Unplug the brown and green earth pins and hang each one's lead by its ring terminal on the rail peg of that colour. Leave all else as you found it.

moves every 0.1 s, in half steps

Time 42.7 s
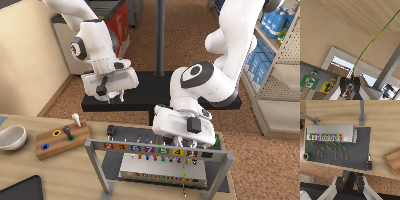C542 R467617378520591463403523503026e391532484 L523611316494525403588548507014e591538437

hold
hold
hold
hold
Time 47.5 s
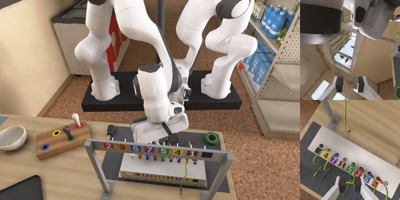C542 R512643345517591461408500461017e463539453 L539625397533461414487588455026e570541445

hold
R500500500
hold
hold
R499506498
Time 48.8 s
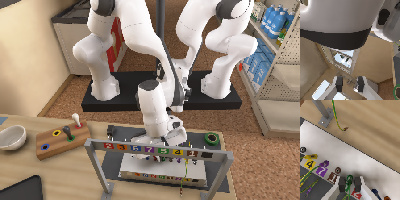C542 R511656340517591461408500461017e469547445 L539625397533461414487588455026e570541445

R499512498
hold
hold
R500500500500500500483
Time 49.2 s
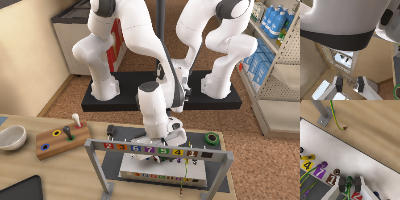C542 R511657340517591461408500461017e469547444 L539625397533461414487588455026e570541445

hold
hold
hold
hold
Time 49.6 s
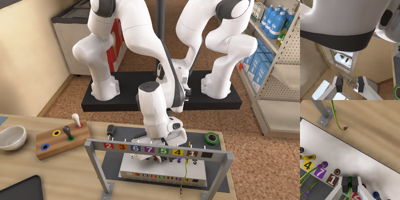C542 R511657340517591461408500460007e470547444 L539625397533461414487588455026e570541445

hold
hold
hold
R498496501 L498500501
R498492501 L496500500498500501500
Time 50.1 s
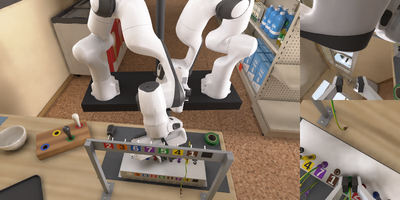C542 R511657340517591461408500460007e469547444 L538625397533461414487588455026e570541445

R498482501 L493500498
R498470501 L490500497497502503500
R498456501500498500500 L485498499495502504500
R499444503501496502500 L480498499493502505500
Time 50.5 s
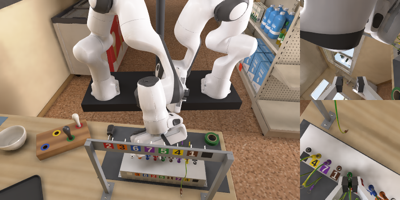C542 R511650340517591461409500460007e468545447 L536625396533459415485586452026e569543444

R500430511501486502500 L473498495489504506500
R501414521500476500500 L464498494488506507500
R496404525500472500500 L457498493486506507500
R497402527501470502500 L457498493485508510500
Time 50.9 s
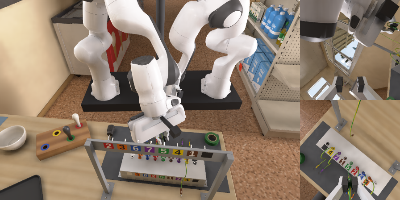C542 R510631345523590464417499444007e456535453 L528624395533453418478580444026e564548441

R498400529501468502500 L457498493486508509500
R498398529501468502500 L455498493486508507500
R497400531501468502500 L455498493486508507500
R497402531501466502500 L454498492484510508500
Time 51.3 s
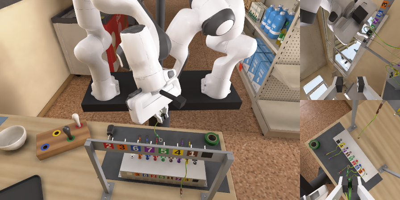C542 R510610351530591471434498425007e439528460 L518624393532446422469572438026e558554438

R494402534500464500500 L452496492484510508500
R490402536500464500500 L452498492484510508500e477532489
R487402539501464502500e427496521 L450498493484510508500
R487404539499464503500 L450498491484512508500
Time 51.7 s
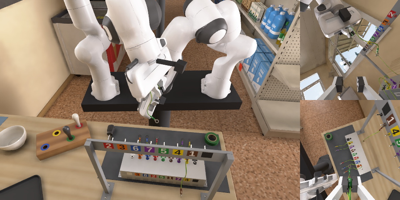C542 R507588360536591479457496410007e422526466 L507623391530439427459561432026e553561437

R484410538501466502500 L450498493486512507500
R489418534500468500500 L459498494487510505500
R492434529500474500500 L466498494489508504500
R494448524500480500500 L473498495491508504500
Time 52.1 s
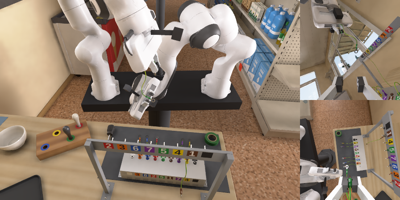C542 R504571367540591487479495402007e411527469 L497622390529432432451551429026e547567437

R497466516501486502500 L482500498
R499480509501492502500 L491502499498504501500
L496500500
R500494500
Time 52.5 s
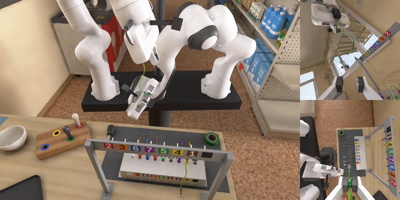C542 R504568368540591489483495402007e410527469 L496622390528432432450550429026e546568437

hold
R500500500
hold
hold
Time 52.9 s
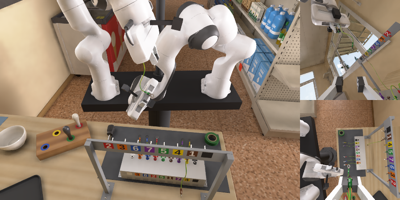C542 R504568368540591489483495402007e411527469 L496622390528432432450550429026e547568438

hold
hold
hold
R501500502 L500494496
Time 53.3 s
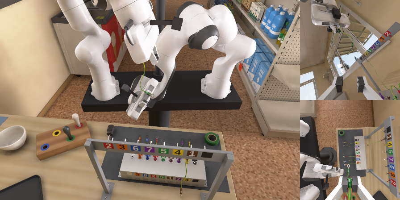C542 R504568368540591489483495402007e411527469 L496622390527432432450550430026e547568438

R501502502500502500500 L500488489499500498500
R503502503500504500500 L501476480497502497500
R505504502500506500500 L501466474496504495500
R506504504499508498500 L503456467495506493500
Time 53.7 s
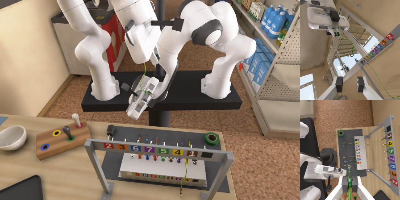C542 R505569369539591487479495402007e411527470 L496616385524430433450550429026e549564438

R504504505499508498500 L502454465495506493500
R504502505500506500500 L501460468496504495500
R503504503500504500500 L499468475499504496500
R503504501500504500500 L498478484499502496500
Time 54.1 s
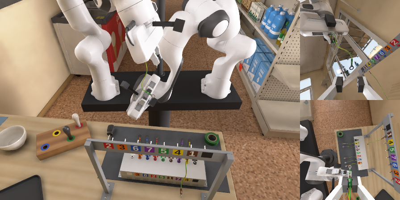C542 R506570370539591485475495403007e410527471 L496608379520427434450550430026e553558440

L498486490
R501500502 L499496496
L500498500500502500500
R500500500
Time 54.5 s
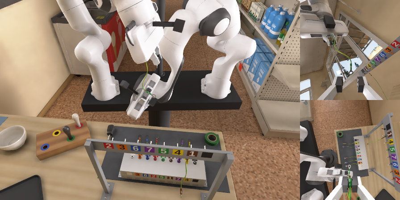C542 R506570370539591485474495404007e410527471 L496607378519427435449550430026e554557440

hold
hold
hold
hold
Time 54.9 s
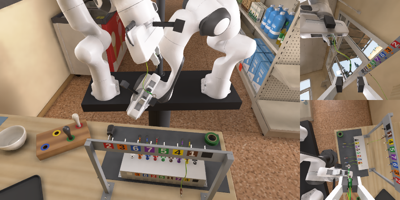C542 R506570370539591485474495404007e410527471 L496607378519427434449550430026e554557440

L499498498501498502500
L500496494500494506500
L500492489501490508500
L501488485502490510500
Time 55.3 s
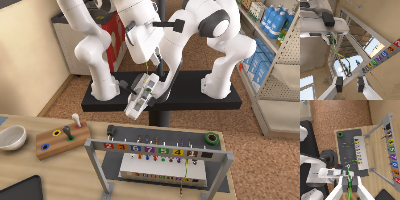C542 R506570370539591485474495404007e410527471 L496606376525428435451548427026e553558439

L504482482501492508500
L507478478500494506500
L509476479e514492493
L508480482
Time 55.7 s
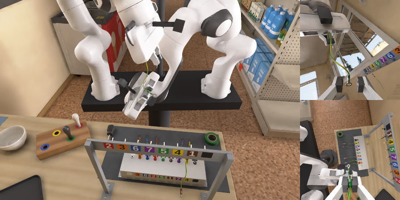C542 R506570370539591485474495404007e410527471 L498601371531430436452546426026e556556438

L508486486
L504490492500500500500
hold
L501500497
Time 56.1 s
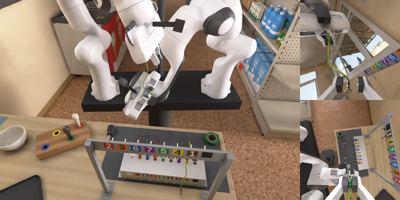C542 R506570370539591485474495404007e410527471 L498599370531430436452546426026e556555438

L500500500500500500474
L500500500
hold
hold
hold
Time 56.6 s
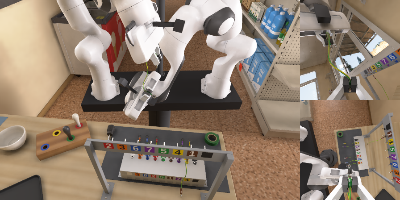C542 R506570370539591485474495404007e410527471 L498599370531430436452546426004e556555438

hold
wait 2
R488506496 L500498500503498497500
R471516492 L503496501507498495500
R446528486500498500500 L503492503512496491500
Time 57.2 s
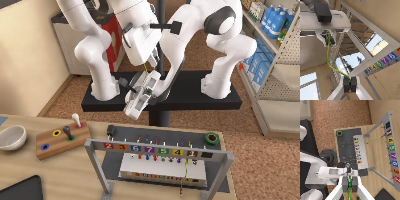C542 R503571369539591485474495404007e409527471 L499599370530430435453549426004e557554439

R425540483500496500500e462508506 L505490502516494485500
R413544479500494500500e457510505 L505486502517494483500
R411546478500494500500e463510505 L508488504517496483500
R418548480501496502500e472508506 L508486504518496480500
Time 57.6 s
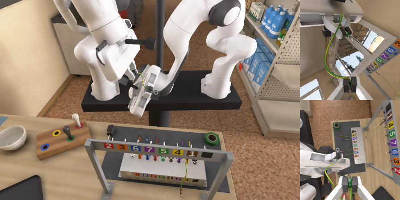C542 R485581365540591487478495402007e400529473 L500597371525436427463563432004e562548443

R425552483501496502500 L505486502518494478500
R441556490501494502500 L506486504518496478500
R454558496501494502500 L506486504517498477500
R472562504501496502500 L508484505518498474500
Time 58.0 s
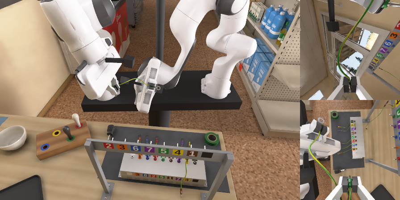C542 R471593362540591489483496402007e397530473 L501594372516442420478577440004e568540449

R486568509500496500500 L508486504517496472500
R504572518500494500500 L508486504517498472500
R517574523498494501519 L508486504517500470500
R527572526498494501500e511498483 L508484504516500468500
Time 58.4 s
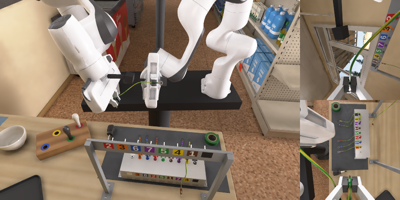C542 R472609366540591491487495401007e397530471 L503591373506451413498587451004e576533457

R530568527501496502500e514498480 L505484502514500469500
R523554521 L505484496513498472500
R513536518 L506486493513498472500
R500518513499506498500 L503486486512498474500
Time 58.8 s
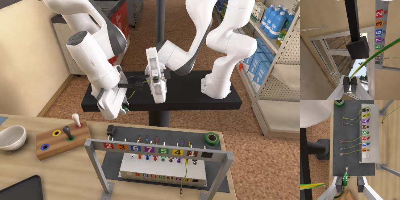C542 R476621371539592492489496401026e400529468 L504587372497460409519590460004e584529465

R493504509499512498500 L505486479512496476500
R482496509500520500500 L505484473514494474500
R476494511500526500500 L503484469514494474500
R473492512499528498500 L503488456515496471500
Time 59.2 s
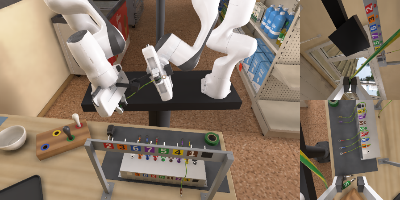C542 R473621373538591486475495403026e398529473 L505584367494470405539587470004e588527468

R472492511499528498500 L503490445518498468500
R474494512500526500500 L504492432517498466500
R476494511500524500500 L502496425517500466500
R479494508500520500500 L501504412517500466500
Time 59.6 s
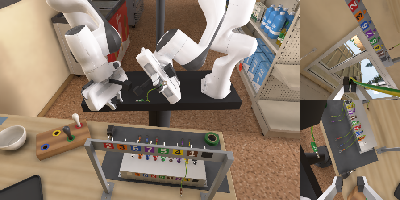C542 R467619375535591477455495411026e397530481 L505583353490484402561577482004e589528465

R484496508500518500500 L500506404518502468500
R485498506500516500500 L501512399518504470500
R485498506500512500500 L501520406515504471500
R491496504500508500500 L499544430509504479500
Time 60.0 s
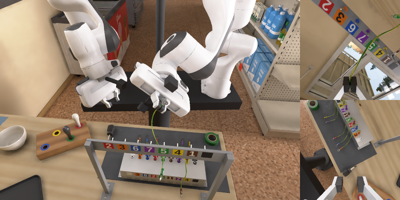C542 R464618377533591473445495417026e397530487 L505585332488499401578562490004e586532453

R495498504500506500500 L500570455507502489500
L500588478
L498588490
L497568497
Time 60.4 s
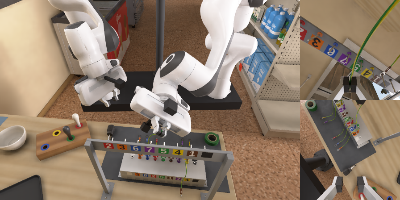C542 R463618377532591472442495419026e397530488 L505602325487503401581558491004e582537443

L497540499
L500518500
L500510500
hold
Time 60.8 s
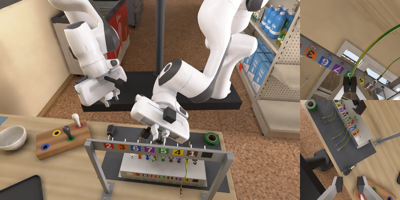C542 R463618377532591472442495418026e397530488 L505608325487503401581558491004e580539441

hold
hold
L500500500
hold
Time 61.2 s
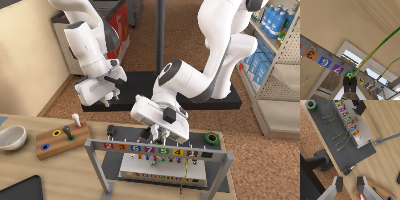C542 R463618377532591472442495418026e397530488 L505608325487503401581558491004e580539441

hold
hold
hold
hold
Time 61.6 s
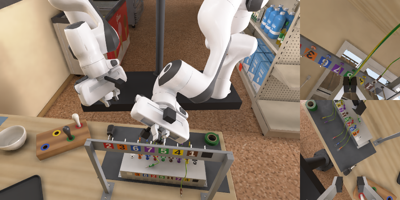C542 R463618377532591472442495418026e397530488 L505608325487503401581558491004e580539441

hold
hold
hold
hold
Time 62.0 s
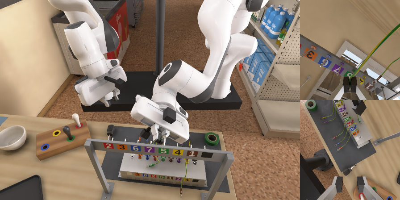C542 R463618377532591472442495418026e397530488 L505608325487503401581558491004e580539441

hold
hold
hold
L500502496
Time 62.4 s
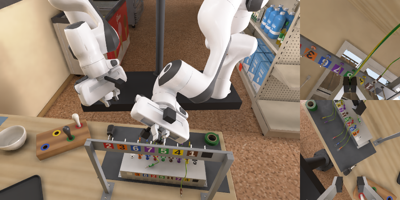C542 R463618377532591472442495418026e397530488 L505608325487503401581558491004e580539441

L501504491
L500506483
L499506479
L498508477
